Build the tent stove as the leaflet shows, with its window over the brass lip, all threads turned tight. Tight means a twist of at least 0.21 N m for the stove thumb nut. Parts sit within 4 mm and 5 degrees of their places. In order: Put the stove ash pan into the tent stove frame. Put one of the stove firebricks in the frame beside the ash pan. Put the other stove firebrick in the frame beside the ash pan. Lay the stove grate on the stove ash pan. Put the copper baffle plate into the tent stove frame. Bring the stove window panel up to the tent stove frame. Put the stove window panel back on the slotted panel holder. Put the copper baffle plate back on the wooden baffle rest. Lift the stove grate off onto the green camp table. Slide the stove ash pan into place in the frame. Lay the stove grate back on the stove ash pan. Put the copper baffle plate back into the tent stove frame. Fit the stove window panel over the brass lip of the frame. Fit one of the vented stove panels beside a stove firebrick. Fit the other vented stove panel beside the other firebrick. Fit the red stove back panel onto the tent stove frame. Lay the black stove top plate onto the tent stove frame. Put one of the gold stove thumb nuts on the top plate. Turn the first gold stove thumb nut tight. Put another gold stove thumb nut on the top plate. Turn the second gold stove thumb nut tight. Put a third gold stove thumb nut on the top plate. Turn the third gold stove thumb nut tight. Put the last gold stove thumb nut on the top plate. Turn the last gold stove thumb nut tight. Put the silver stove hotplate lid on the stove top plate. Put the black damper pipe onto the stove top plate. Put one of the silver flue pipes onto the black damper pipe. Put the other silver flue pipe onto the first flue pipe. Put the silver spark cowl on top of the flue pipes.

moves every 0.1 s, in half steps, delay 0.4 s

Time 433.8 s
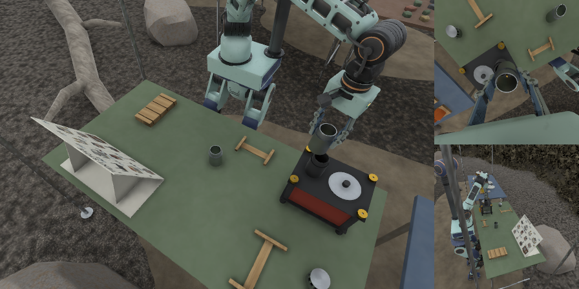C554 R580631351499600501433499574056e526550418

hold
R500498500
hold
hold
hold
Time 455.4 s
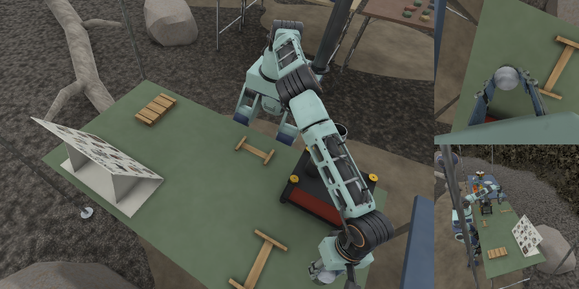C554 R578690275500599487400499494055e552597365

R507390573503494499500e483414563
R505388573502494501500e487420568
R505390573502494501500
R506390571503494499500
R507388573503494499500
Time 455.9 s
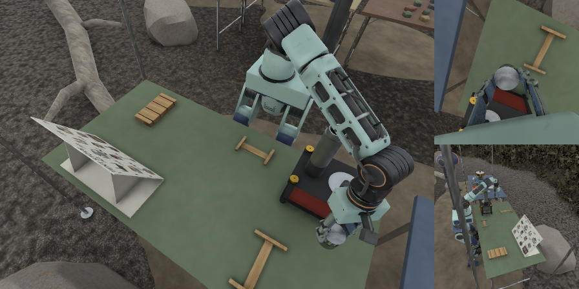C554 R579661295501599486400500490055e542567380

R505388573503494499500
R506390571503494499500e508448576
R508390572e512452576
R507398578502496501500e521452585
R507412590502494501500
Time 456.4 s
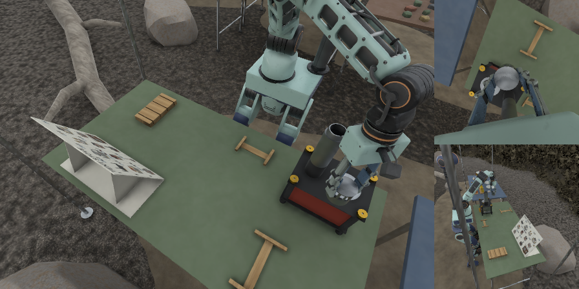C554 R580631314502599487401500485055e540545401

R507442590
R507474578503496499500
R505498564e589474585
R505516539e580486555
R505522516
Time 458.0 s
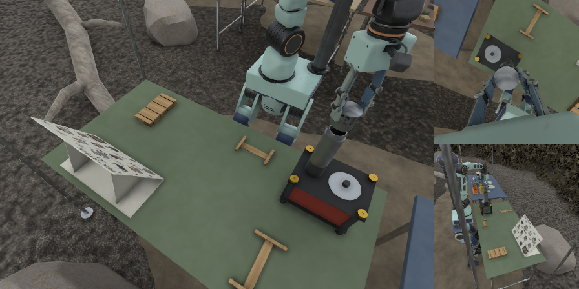C554 R583604350503599488402500479055e562525444

R500520500
R500520500
R500520500
R500520500
R500518500
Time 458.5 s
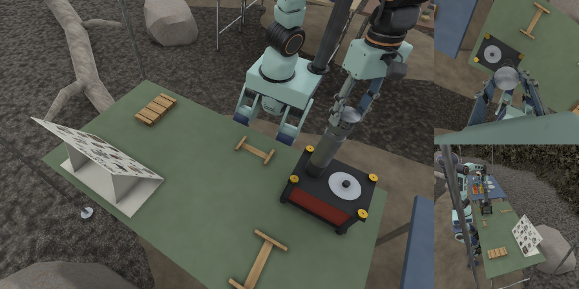C554 R583609349503599488402500479055e559526442

R500516500
R500510500
hold
hold
R500500500500500500521
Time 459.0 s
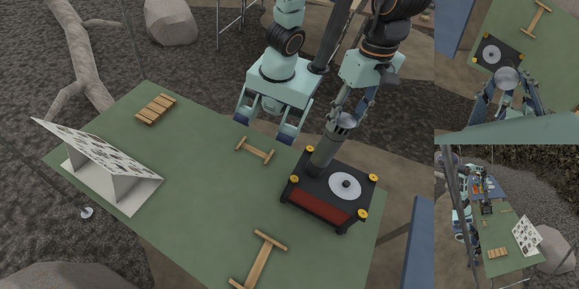C554 R583614349503599488402500479055e557526440

hold
hold
hold
hold
hold
R500492500
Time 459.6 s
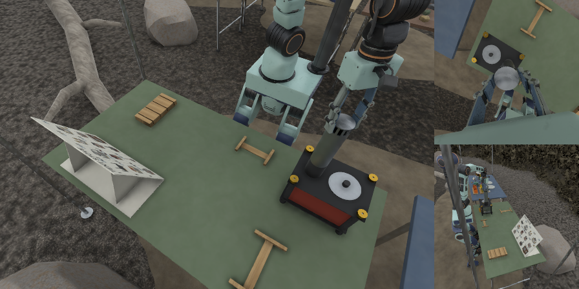C554 R583615349503599488402500479064e556526440

R500476500
R500454500
R500436500
R500418500
R500402500
R500404500
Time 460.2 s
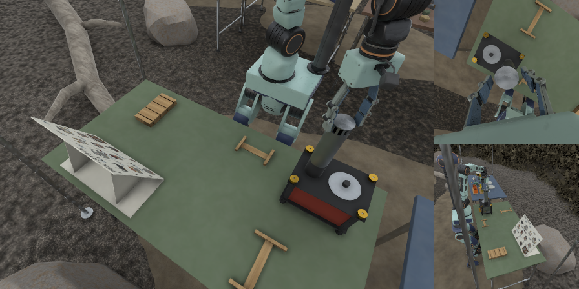C554 R583613349503599488402500479077e557526440

R499416502
R497436501e473502486
R498456499
R498474499
hold
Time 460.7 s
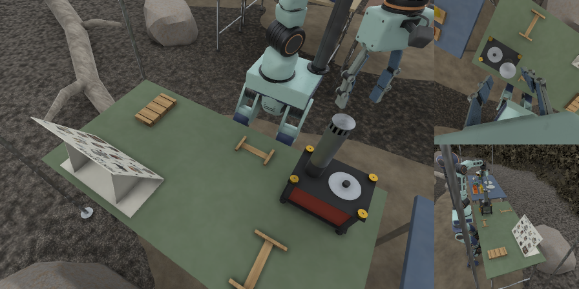C554 R583590349503599487402500479076e563525444

hold
hold
hold
hold
hold
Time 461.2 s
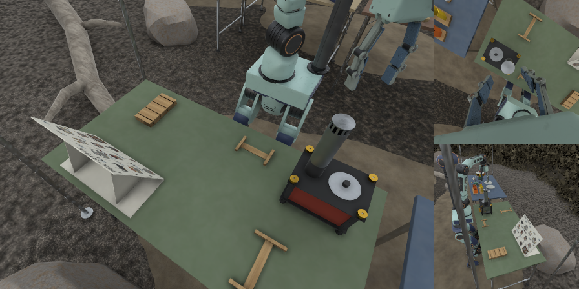C554 R583580349503599488402500479076e559526441

hold
hold
hold
hold
hold
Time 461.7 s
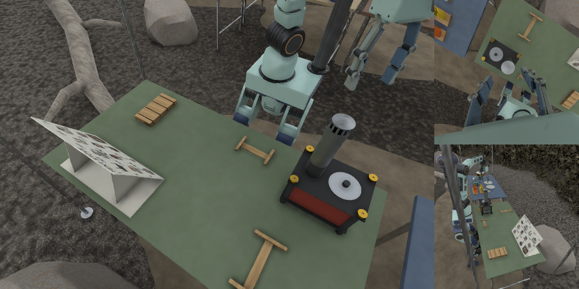C554 R583580349503599488402500479077e559526441

hold
hold
hold
hold
hold
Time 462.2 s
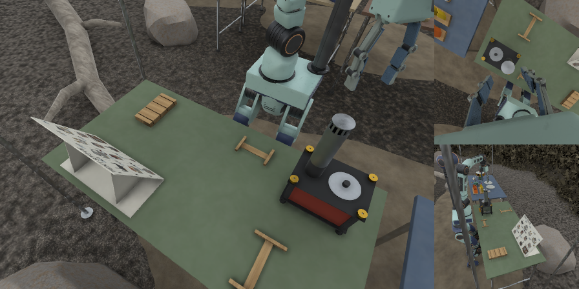C554 R583580349503599488402500479077e559526441

done
